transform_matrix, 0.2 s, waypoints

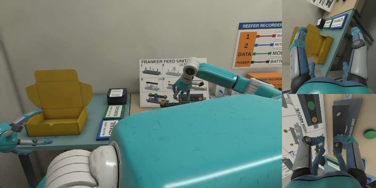R 600 -240 113, 49 -1 -87, -38 90 -22, 36, tips 0 -25 123, 25 0 123, 0 25 123, -25 0 123. L 373 426 183, 69 -62 -37, -71 -68 -19, 126, tips 0 73 123, 73 0 123, 0 -73 123, -73 0 123. Base. Camera -232 238 532, 88 -27 -40, -31 -95 -3
right matrix: -0.785 -0.381 0.489 0.600 -0.441 0.897 -0.009 -0.240 -0.435 -0.223 -0.872 0.113; gripper: 0.036; thumb: 0.000 -0.025 0.123; index: 0.025 0.000 0.123; middle: 0.000 0.025 0.123; ring: -0.025 0.000 0.123
left matrix: 0.135 -0.710 0.691 0.373 -0.394 -0.679 -0.620 0.426 0.909 -0.189 -0.372 0.183; gripper: 0.126; thumb: 0.000 0.073 0.123; index: 0.073 0.000 0.123; middle: 0.000 -0.073 0.123; ring: -0.073 0.000 0.123
base: 0.000 0.000 0.000

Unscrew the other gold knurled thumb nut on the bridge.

right matrix: -0.936 -0.010 0.353 0.606 -0.016 1.000 -0.012 -0.211 -0.352 -0.016 -0.936 0.112; thumb: 0.000 -0.024 0.123; index: 0.024 0.000 0.123; ring: -0.025 0.000 0.122
left matrix: 0.135 -0.710 0.691 0.373 -0.394 -0.678 -0.620 0.426 0.909 -0.188 -0.372 0.182
